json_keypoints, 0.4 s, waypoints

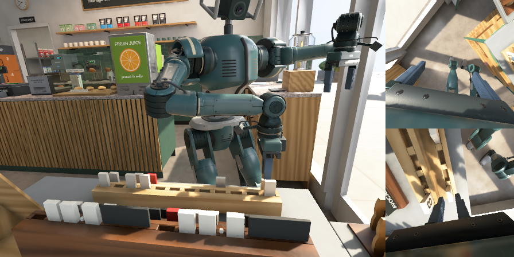R 423 -126 88, 0 0 -100, -83 56 0, 26. L 374 238 307, 0 0 -100, 0 -100 0, 110. Base. Camera 839 -545 414, -87 38 -30, 42 91 -5
{"right": {"points": [422.4, -125.7, 207.9, 441.8, -138.4, 88.0, 403.8, -113.0, 87.8]}, "left": {"points": [373.6, 238.3, 426.5, 373.6, 173.3, 306.5, 373.5, 303.3, 306.5]}, "base": [0.0, 0.0, 0.000]}

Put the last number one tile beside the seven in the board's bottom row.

{"right": {"points": [423.1, -126.1, 175.8, 442.4, -138.8, 55.9, 404.4, -113.4, 55.8]}, "left": {"points": [373.5, 238.3, 426.6, 373.5, 173.3, 306.6, 373.5, 303.3, 306.6]}, "base": [-0.2, 0.0, 0.000]}
